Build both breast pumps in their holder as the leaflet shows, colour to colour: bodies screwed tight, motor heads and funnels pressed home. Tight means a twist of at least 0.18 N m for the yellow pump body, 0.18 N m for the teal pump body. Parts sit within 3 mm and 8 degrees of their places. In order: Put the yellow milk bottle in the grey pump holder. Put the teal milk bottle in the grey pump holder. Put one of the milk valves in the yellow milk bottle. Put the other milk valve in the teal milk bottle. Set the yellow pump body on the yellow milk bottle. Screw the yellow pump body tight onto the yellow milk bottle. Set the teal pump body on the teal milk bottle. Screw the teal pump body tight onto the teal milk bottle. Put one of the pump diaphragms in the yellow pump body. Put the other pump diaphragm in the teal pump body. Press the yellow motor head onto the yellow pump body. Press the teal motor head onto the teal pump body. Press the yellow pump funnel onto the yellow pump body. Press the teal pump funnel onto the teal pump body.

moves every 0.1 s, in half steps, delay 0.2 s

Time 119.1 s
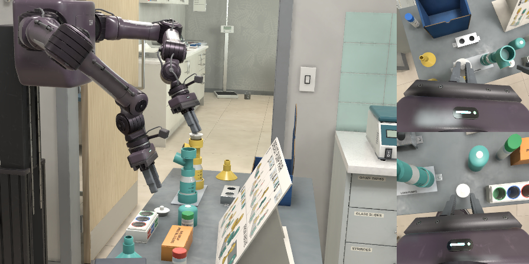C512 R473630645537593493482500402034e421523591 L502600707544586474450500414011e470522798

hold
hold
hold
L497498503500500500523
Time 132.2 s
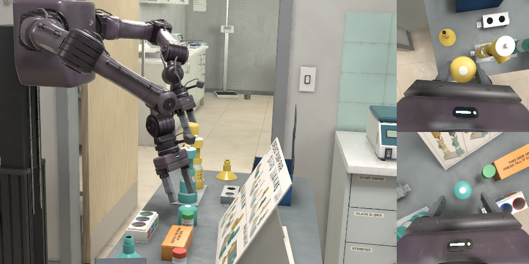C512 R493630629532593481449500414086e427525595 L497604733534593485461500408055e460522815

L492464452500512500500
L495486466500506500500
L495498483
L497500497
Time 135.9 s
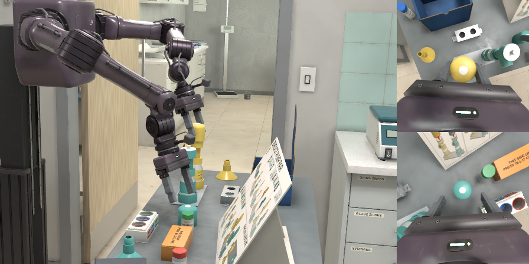C512 R493630629532593481449500414086e427525595 L503602707533592480449500414055e473521792

L497530503e501506493
L496528504
hold
L496526504
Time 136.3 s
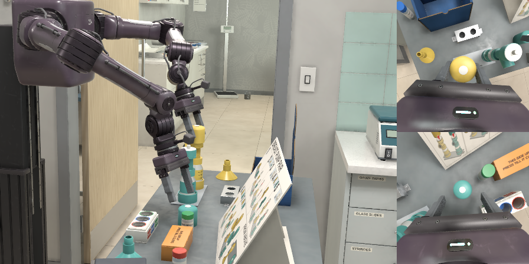C512 R492630630532593481449500414086e427525595 L503603707534592480449500414055e473521792

L496518504
L496510504
L497504503
L497498503
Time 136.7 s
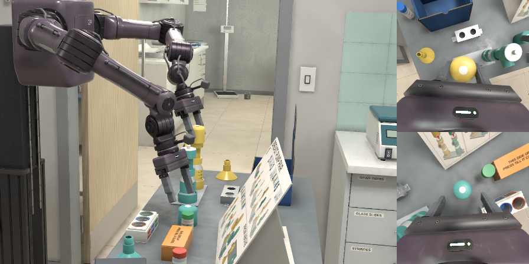C512 R492630629532593481449500414086e428525596 L503603707534592480449500414055e473521792

hold
hold
hold
hold
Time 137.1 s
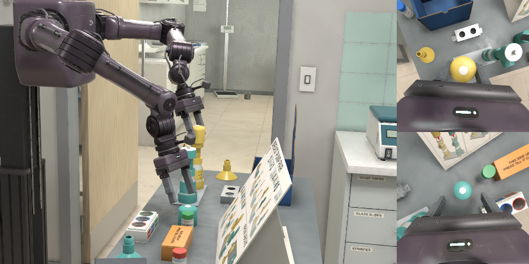C512 R493630629532593481449500414086e427525595 L503603707533592480449500414055e473521792

L496498504
hold
hold
L497498503503500500500
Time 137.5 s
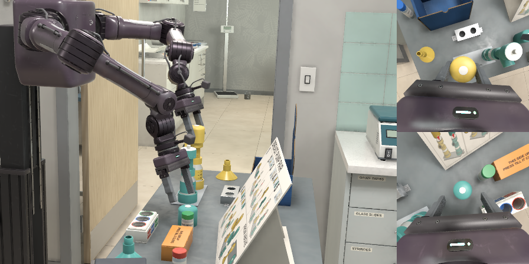C512 R493630629532593481449500414086e427525595 L502603707533592480449500414055e473521792

hold
hold
L497500503500500500531
hold
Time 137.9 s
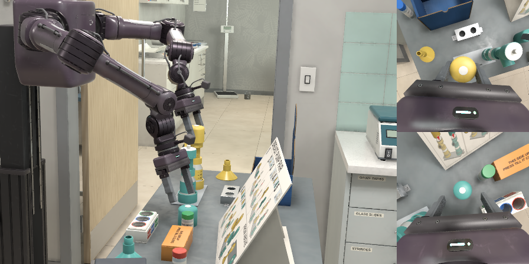C512 R493630629532593481449500414086e427525595 L502603707532593481449500414055e473521792

hold
L499498501
hold
hold
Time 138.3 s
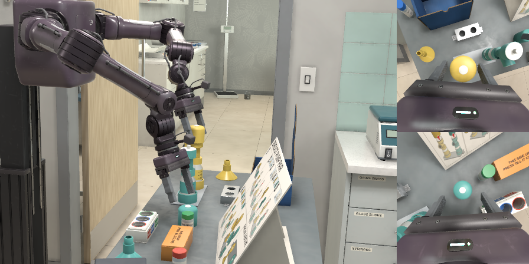C512 R493630629532593481449500414086e427525595 L502603707532593481449500414082e473521792

R499502501 L497496503
R504516499 L491482506
R511534494e515514513 L486466511
R517550492e520520517 L476448524
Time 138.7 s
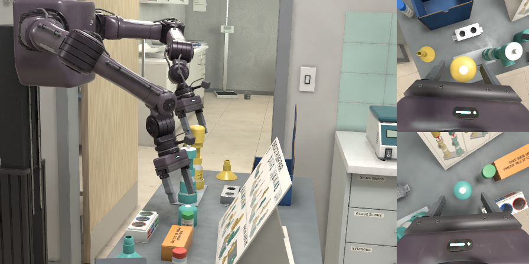C512 R493631629532593481449500414086e427525595 L502602707532593481449500414086e473521792

R518554490501500499500e521524521 L467440541500498500470
R513544493e515524519 L464458566500494500500
R510528496 L465482587500490497500
R503514500 L468496599500488497500
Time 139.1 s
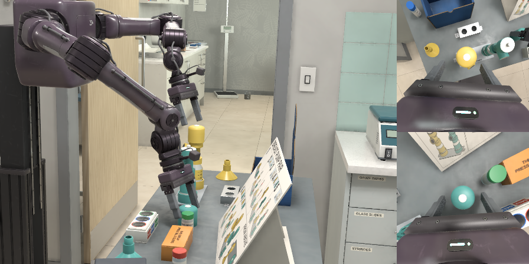C512 R497642627532593481449500414086e431529599 L497591714533592481450500413086e471516798

L474506599499488499500
L491522590499486499500
L513540579500484497500
R499500499 L539556554500484500500
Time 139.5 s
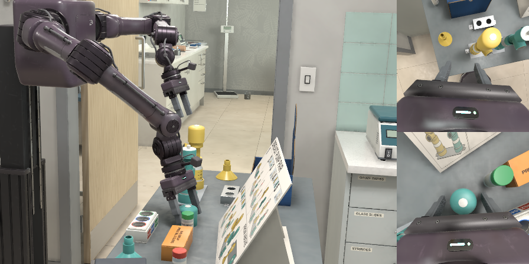C512 R498645627532593481449500414086e432532600 L491592735536592483458500409056e458516817

L559566529500484500500
L569568508500486497500e524520476
L571568498500488497500e534520466
L571564492500490497500e537526461
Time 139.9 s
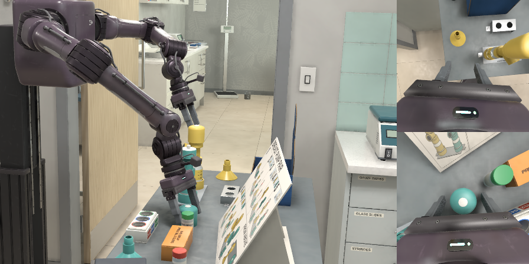C512 R498645627532593481449500414086e432532600 L501605746539591488470500405056e451521823

L568562492499490499500e536528457
L561556494497490497500e532524458
L550546493499492496500e526522463
L535532493500494497500
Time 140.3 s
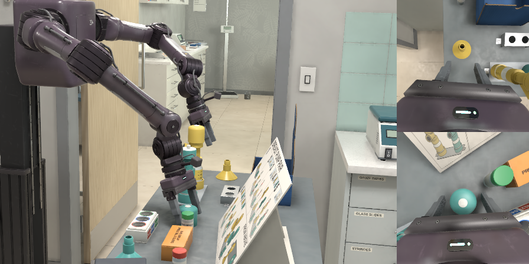C512 R498645627532593481449500414086e432532600 L517620745540591491478500402056e459526816

L523520495
L509510497
L501500499
hold
